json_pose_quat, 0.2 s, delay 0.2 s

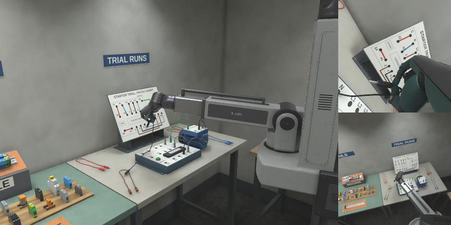R 757 -71 221, 3 -51 -86, 95 -26 18, 0, tips 15 40 104, 21 51 102, 7 33 71, -8 29 64, -17 31 57. Base. Camera 34 1213 667, 41 -88 -26, -91 -42 -1
{"arm": {"position": [0.757, -0.071, 0.221], "rotation": [0.222, 0.781, 0.565, -0.144], "gripper": 0.000, "thumb": [0.015, 0.040, 0.104], "index": [0.021, 0.051, 0.102], "middle": [0.007, 0.033, 0.071], "ring": [-0.008, 0.029, 0.064], "little": [-0.017, 0.031, 0.057]}, "base": [0.000, 0.000, 0.000]}

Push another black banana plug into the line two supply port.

{"arm": {"position": [0.734, -0.155, 0.156], "rotation": [0.295, 0.785, 0.456, -0.297], "thumb": [0.019, 0.046, 0.101], "index": [0.021, 0.047, 0.099], "middle": [0.007, 0.033, 0.075], "ring": [-0.009, 0.029, 0.066], "little": [-0.016, 0.031, 0.061]}}
